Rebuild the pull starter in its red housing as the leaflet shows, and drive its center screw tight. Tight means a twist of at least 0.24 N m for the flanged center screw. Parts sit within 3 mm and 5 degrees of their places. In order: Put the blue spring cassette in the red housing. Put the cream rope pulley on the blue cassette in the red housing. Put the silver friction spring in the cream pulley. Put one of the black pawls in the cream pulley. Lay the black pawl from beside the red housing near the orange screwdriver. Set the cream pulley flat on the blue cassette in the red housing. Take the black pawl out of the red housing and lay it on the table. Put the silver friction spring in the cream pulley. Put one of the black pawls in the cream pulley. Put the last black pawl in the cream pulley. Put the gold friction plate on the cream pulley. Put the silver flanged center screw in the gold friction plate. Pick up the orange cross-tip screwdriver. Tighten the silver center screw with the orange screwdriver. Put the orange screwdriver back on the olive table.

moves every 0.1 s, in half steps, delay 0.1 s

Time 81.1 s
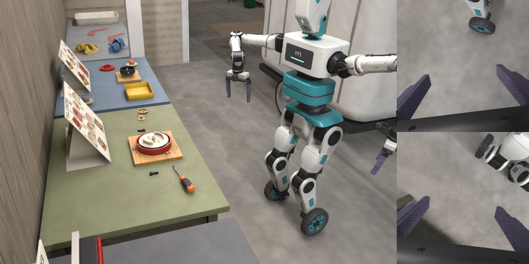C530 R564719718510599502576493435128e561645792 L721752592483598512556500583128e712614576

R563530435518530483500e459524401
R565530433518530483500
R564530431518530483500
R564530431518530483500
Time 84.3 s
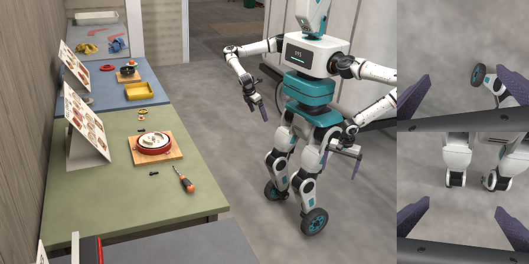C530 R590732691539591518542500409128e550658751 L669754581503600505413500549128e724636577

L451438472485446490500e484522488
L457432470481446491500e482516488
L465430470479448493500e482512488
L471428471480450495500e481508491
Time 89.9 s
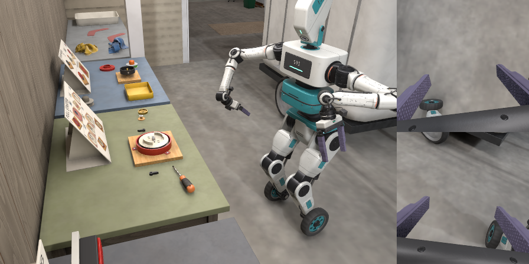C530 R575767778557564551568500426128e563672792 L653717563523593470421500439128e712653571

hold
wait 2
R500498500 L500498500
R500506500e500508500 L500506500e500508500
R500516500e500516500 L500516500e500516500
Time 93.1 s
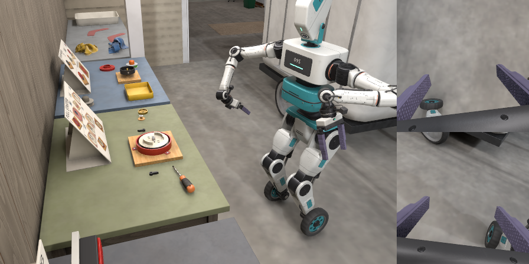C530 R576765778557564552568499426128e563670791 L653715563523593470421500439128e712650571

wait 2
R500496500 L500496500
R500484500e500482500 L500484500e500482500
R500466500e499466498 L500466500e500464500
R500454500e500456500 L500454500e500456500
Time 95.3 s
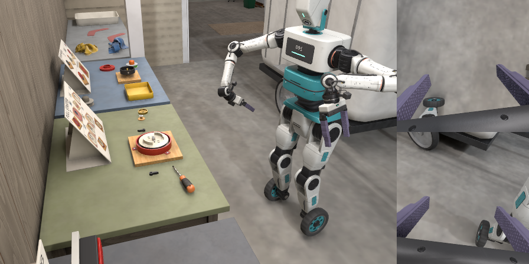C530 R581752761562561549562500422128e560660780 L653698563523593470421500439128e712634571

R531520417501510498500
R536520418501510498500
R538518419503508497500
R541518421503508497500
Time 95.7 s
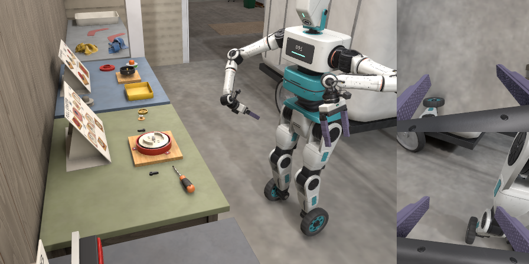C530 R589757743567558546556500417128e559668767 L653698563523593470421500439128e712634571

R544518424501506496500
R546518425501506496500
R550518426
R553516428501504498500
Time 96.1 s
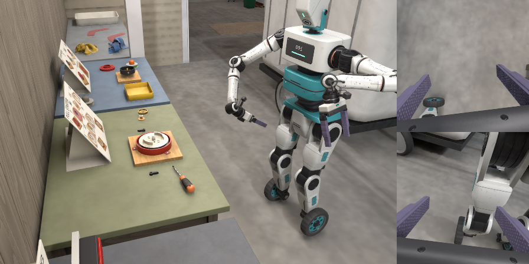C530 R598761726571555544552500415128e561676753 L653698563523593470421500439128e712634571

R553516430501506498500
R554516431501506498500
R556516431501504496500
R556516431501504496500
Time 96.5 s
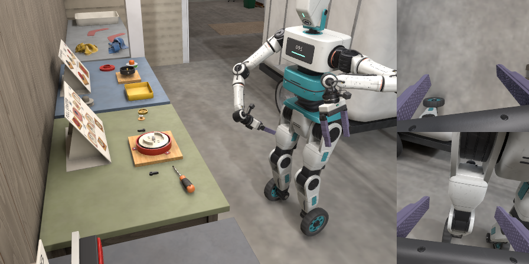C530 R610764710574553542549501413128e566683740 L653698563523593470421500439128e712634571

R556516431501504498500
R551514434499504498500
R531508461
R509504487500502500500
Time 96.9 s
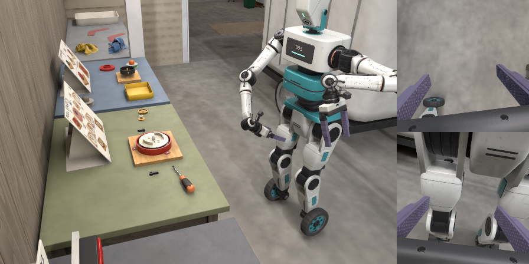C530 R623768695577550541547500412128e576688726 L653698563523593470421500439128e712634571

hold
hold
R475494532499506502500
R449490564497512505500
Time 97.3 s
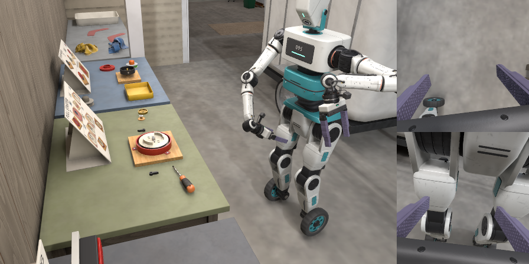C530 R624768693577550540546500411128e577688725 L653698563523593470421500439128e712634571

R438488575497514505500
R439486573499514502500e458468588
R441486572499514502500
R441488574499514504500
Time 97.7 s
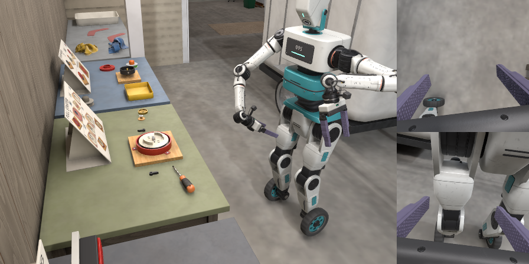C530 R612766708579553531537500407128e566683745 L653698563523593470421500439128e712634571

R446488577499514504500
R451488580499514504500
R462490583501518504500
R474494586501524504500
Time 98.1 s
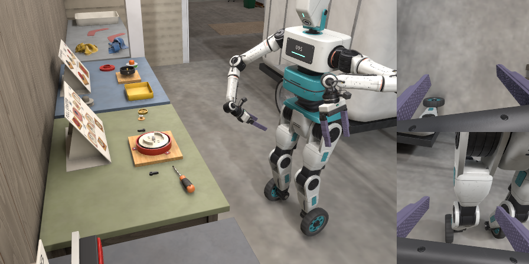C530 R599763725579557522526500404128e562675764 L653698563523593470421500439128e712634571

R486496587499534504500
R496496586499544504500
R507498587501546504500
R515500585501546504500
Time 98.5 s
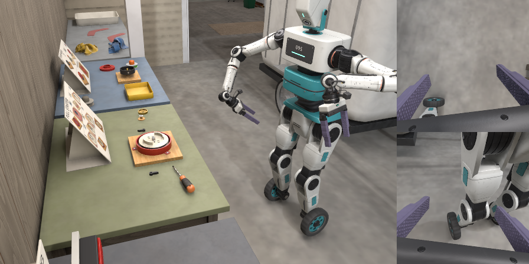C530 R596762744580560501501500400128e567667788 L653698563523593470421500439128e712634571

R523500583501546504500
R528502581501546504500
R538502572501548504500
R549504565501550504500
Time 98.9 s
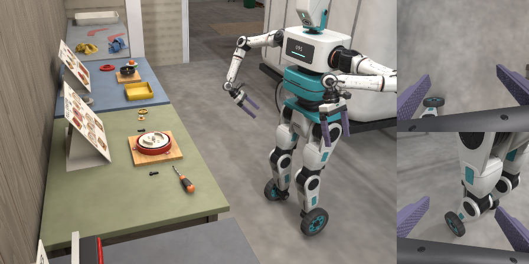C530 R600762763573562473466500406128e578655807 L653698563523593470421500439128e712634571

R561504556501550504500
R569502548502550501500
R578502535502548501500
R583504525502544501500
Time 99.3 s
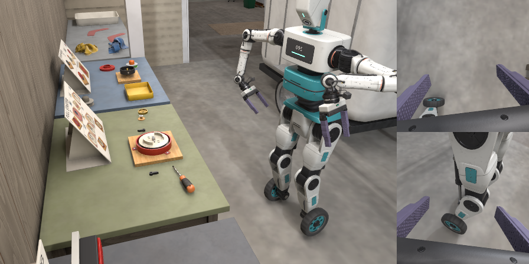C530 R613763775557564448433500426128e587645816 L653698563523593470421500439128e712634571

R586504518502544499500
R585506516500544500500
R585506516502542501500
R583506517502542501500
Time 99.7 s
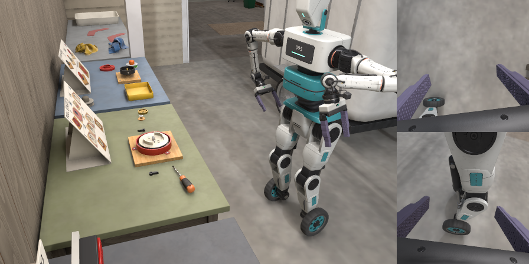C530 R632764780536565433412500453128e591647818 L653698563523593470421500439128e712634571

R583506517502542501500
R578506518502540501500
R547504512502526501500
Re510516497
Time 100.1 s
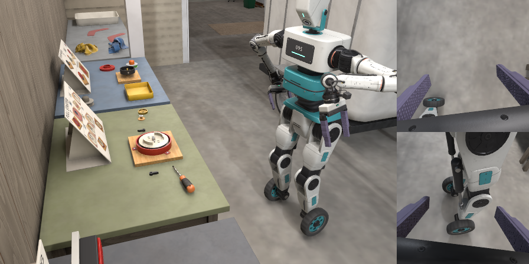C530 R651765784513566426401500483128e601659819 L653698563523593470421500439128e712634571

hold
R498500499
hold
R494500500500496500500 L500500500500500500460
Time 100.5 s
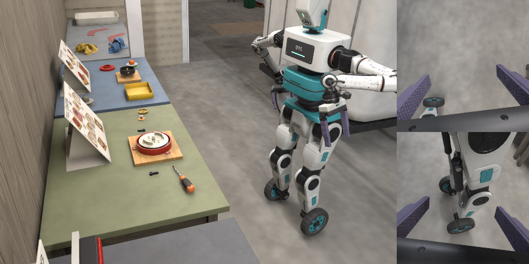C530 R653765785509567426401500487128e603661818 L653698563523593470421500439128e712634571

R462496492500482500500 L500500500500500500460
R431492482498466499500 L500500500500500500460
R416490479498458499500
R414490482498456499500 L500500500500500500460
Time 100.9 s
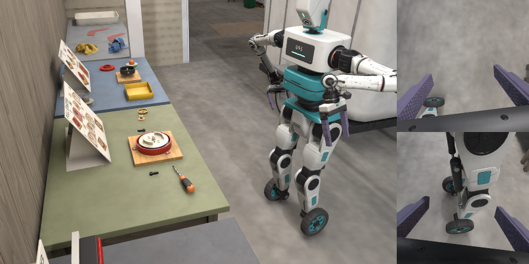C530 R645764783520566428403500474128e596654818 L653698563523593470421500439107e712634571

R415492484498458499500 L500500500500500500460
R415492486498458499500 L500500500500500500460
R417490483498458499500 L500500500500500500460
R418490481498456499500 L500500500500500500460
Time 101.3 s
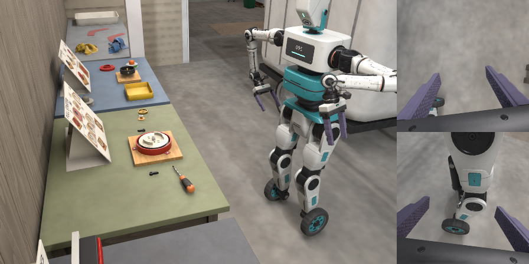C530 R623762778545565439420500441128e589643817 L653698563523593470421500439067e712634571

R420492474498454499500 L500500500500500500460
R427492466500454500500 L500500500500500500460
R434492454500452500500 L500500500500500500460
R443494443500452500500 L500500500500500500460
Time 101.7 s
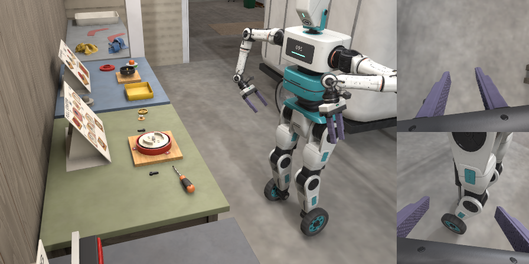C530 R608760773562564455441500419128e586645815 L653698563523593470421500439048e712634571

R453496434500454500500 L500500500500500500469
R461494426500456500500e450546445
R468494420500456500500
R472494419500458500500
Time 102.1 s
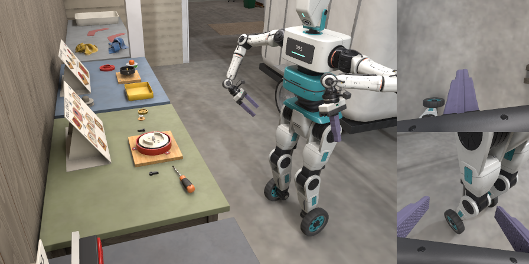C530 R597759758574564479473500404128e577655806 L653698563523593470421500439000e712634571

R482496418500458500500
R494498417501456502500
R512500416499462502500
R532504419499472502500
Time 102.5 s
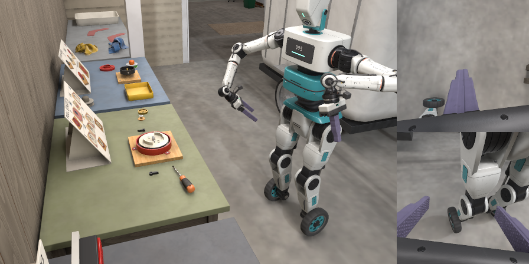C530 R593758740576564505507500400128e566665788 L653698563523593470421500439000e712634571

R550506426499478504500
R560508432497480505500
R565508435497482505500
R563508441499484504500
